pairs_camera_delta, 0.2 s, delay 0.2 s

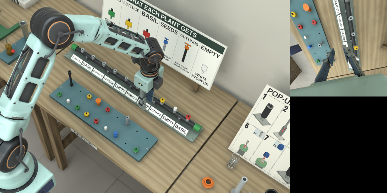R 5 17 1439, -5 58 81, 61 -62 49, 34. Base. Camera 1290, 6 -58 -81

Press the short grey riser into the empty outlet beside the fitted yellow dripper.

position x=-62 y=+41 z=-12 rotation rx=-0.4 ry=-0.3 rz=+0.2 | base forward=+0 left=+0 turn_left=+0.0
